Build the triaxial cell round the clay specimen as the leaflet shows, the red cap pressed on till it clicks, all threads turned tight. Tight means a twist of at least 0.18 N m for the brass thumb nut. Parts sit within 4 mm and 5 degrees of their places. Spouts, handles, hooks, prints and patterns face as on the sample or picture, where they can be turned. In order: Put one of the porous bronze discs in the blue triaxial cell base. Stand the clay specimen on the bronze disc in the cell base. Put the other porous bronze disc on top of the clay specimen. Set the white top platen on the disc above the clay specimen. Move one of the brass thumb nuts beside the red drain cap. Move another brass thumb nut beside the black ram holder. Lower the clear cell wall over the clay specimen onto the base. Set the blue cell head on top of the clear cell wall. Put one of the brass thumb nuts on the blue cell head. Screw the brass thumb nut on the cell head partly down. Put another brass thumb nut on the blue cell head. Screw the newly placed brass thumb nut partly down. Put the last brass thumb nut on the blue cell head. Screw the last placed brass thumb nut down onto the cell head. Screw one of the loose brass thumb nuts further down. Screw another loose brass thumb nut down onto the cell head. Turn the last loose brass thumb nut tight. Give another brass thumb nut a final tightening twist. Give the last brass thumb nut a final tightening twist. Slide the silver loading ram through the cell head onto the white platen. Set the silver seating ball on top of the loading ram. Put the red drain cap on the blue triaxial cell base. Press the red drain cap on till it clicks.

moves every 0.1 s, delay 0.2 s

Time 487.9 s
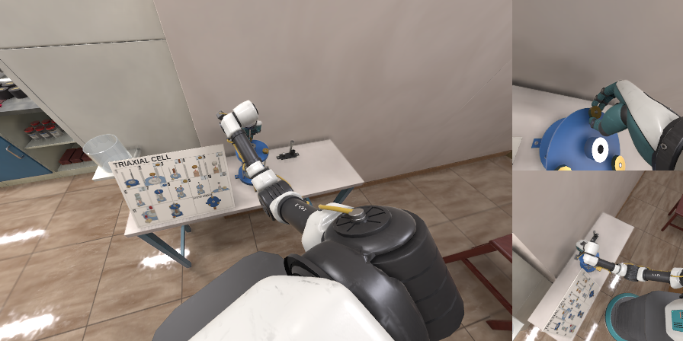C550 R492631408500600499524501597020t514530624i523565625m505565624r491540561l479540555e514612315 E465550

R499497499501475500500t500497500i500504500m500504500
R501498498500446500500
R501497498500439500500t500497500i500501500r500500501
R500497498501438500500t501498500i500501500m501501500r500500502l500500502
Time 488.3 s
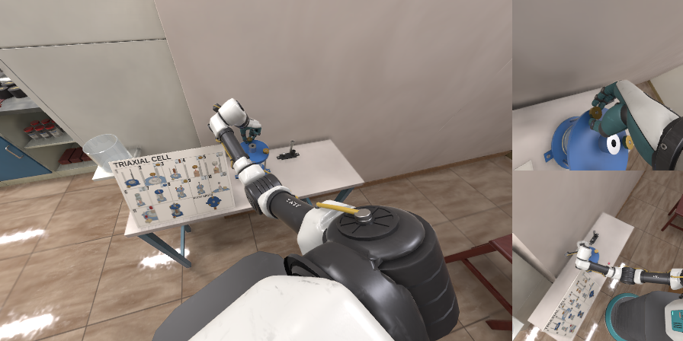C550 R492631408500600499551501586026t514527624i524567625m505568625r491540562l479540556e508608316 E465550

R499498499501438500500
R499498499500438500500i500501501m501501501r500500502
R499498499499438501500t501504501i500497501m500496501r499500503l500500502
R500497499499440501500
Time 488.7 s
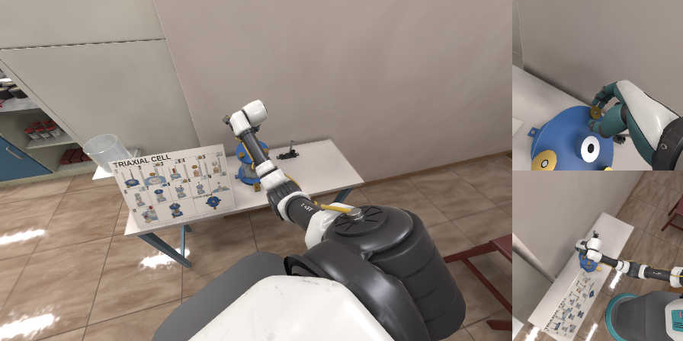C550 R491631408501600500473500596030t514524624i524569625m506570625r491540563l479539557e524613316 E465550

R500497499500443501500t500504500i500495500m500495500
R500497499500460501500t500505498i499497499m500498499r500501500
R499497499500480502500t499503500i500498500m500499500
Rt499501500
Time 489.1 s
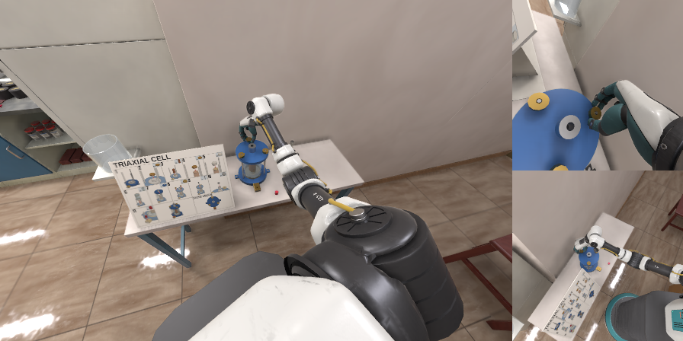C550 R491631408502600501413501549025t516527625i524566626m506566626r490540566l478539559e534605324 E465550

Rt499507498i500497499m500497499
Rt500514496i499494498m500494498r500500497l501500498
R500498499500508499500t500511497i499496499m500495498
R500498499500527499500r500500497l501500497
